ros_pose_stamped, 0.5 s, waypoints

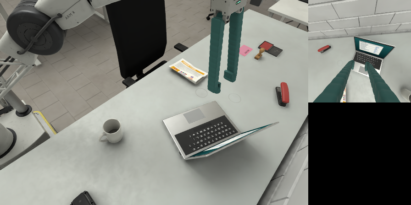R 796 842 1053, 24 11 -96, -13 -98 -14, 60. Camera 943 306 1535, -41 45 -79, 70 71 4
pose: {position: {x: 0.7962, y: 0.8418, z: 1.0534}, orientation: {x: -0.988, y: 0.075, z: -0.118, w: 0.063}}
gripper: {position: 0.0598}

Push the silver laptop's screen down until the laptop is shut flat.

pose: {position: {x: 0.9499, y: 0.7140, z: 1.0626}, orientation: {x: -0.960, y: 0.162, z: -0.226, w: -0.034}}
